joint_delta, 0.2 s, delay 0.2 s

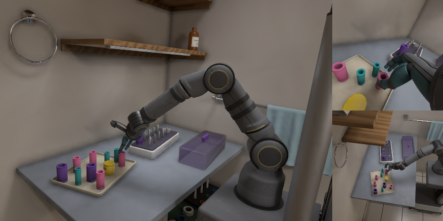R joints -25 31 -3 99 -63 37 142, 587 116 83, 40 22 -89, 48 -88 0, 38, tips 13 14 105, 18 64 106, 3 65 105. Torso joints 532. Base. Camera -79 692 466, 60 -77 -23, -78 -62 6

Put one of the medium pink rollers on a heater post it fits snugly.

R486533483503469478550483t500508500i500489500m500492500 B500500500
